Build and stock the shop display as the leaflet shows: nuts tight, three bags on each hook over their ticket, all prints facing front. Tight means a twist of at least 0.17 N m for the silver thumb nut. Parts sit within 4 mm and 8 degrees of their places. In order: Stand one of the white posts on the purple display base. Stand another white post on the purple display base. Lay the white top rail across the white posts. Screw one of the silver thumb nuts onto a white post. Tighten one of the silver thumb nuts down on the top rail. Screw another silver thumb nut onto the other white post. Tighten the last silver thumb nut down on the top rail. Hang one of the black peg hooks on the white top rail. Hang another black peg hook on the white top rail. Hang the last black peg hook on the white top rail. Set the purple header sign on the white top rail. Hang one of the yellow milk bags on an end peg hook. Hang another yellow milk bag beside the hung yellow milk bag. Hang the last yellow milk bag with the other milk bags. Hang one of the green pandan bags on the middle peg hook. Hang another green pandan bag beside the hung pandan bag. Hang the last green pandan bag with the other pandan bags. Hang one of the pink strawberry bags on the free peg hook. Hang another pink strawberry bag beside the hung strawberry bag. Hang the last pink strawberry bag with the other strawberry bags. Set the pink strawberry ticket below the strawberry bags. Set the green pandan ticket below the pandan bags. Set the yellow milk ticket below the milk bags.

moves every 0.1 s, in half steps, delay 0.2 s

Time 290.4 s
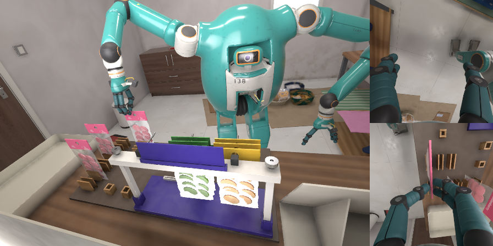C531 R424580424497600492471491405001t500490645i512509647m488509647e433488495 L647678444500600499400500502126t500575645i512426647m488426647e691559452

R500500500502500498500t500504498i500497498m500497498
Rt500508496i500494497m500494497
R500500498500500500500t500511494i500492496m500492496
R500490500t500510495m500493497
R500474500m500492497
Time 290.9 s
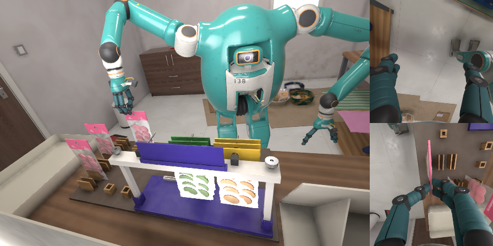C531 R424580424497600492471492405000t500491645i512507646m488507646e433488494 L647678444500600499400500502126t500575645i512426647m488426647e691559452

R500452500t500510496e509500521
R500432500e512500527
R502428498
R505442492
R514464477500500500500
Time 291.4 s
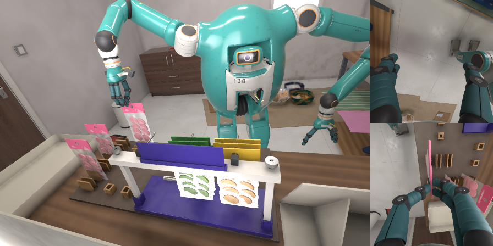C531 R425566424497600492471491405000t500492645i512507646m488507646e435487499 L647678444500600499400500502126t500575645i512426647m488426647e691559452

R525486454
R538502434500502500500
R547510419
R554512409
R556512408
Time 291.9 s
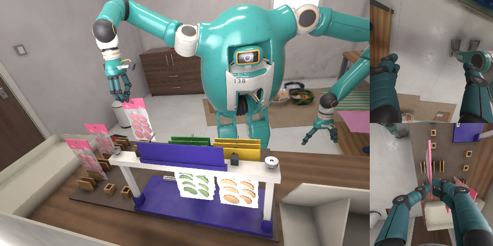C531 R433562411496600492470491405000t500492645i512507646m488507646e429490488 L647678444500600499400500502126t500575645i512426647m488426647e691559452

R554512407
R554512409498502500500
R554512409
R554512409
R550510417e503556398
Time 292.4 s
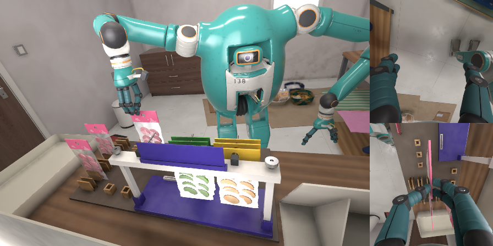C531 R446565388496600492469491405000t500492645i512507646m488507646e421502465 L647678444500600499400500502126t500575645i512426647m488426647e691559452

R543508431e512544415
R534506448e514530435
R522504465
R513506479
hold
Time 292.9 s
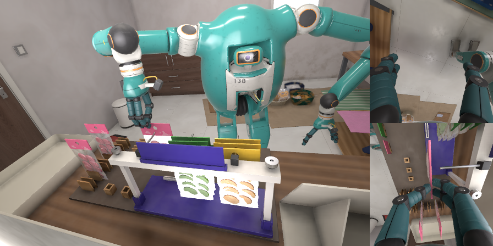C531 R458567369497600491469491405000t500492645i512507646m488507647e422517438 L647678444500600499400500502126t500575645i512426647m488426647e691559452

hold
hold
R495498490
R489498477500498498500
R488500471
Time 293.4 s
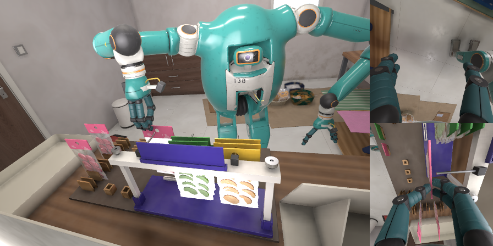C531 R459567368496600491469491405000t500492645i512507646m488507647e423518437 L647678444500600499400500502126t500575645i512426647m488426647e691559452

R488502469500498500500
R488502467
R488500465
R490502471
R493506480
